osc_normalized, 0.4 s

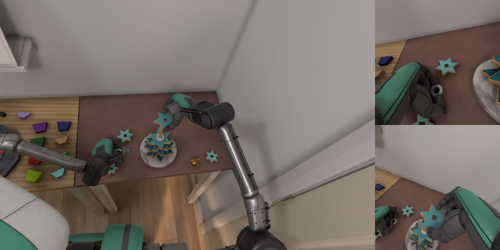R 478 -293 1045, -6 40 -92, 99 15 0, 28, tips 16 15 124, 15 72 125, 6 45 64, -10 43 57, -22 41 52. L 455 -134 819, 16 -36 -92, -90 -43 1, 11, tips 17 -28 106, 17 -65 108, 7 -44 74, -10 -40 66, -21 -39 60. Base. Camera 103 -249 1667, 49 -15 -86, -3 -99 15

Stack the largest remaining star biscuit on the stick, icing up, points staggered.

[-0.049, 0.057, -0.034, 0.011, 0.004, 0.013, 0.73, -0.001, 0.035, -0.002, 0.003, -0.029, -0.006, 0.000, 0.000, -0.008, 0.001, 0.007, -0.008, -0.003, 0.000, -0.008, -0.002, -0.002, -0.006, 0.000, 0.000, 0.000, 0.75, -0.007, 0.027, -0.004, 0.004, 0.009, -0.017, 0.000, 0.000, -0.019, 0.000, 0.001, -0.015, -0.002, -0.001, -0.012, 0.000, 0.000, 0.000]
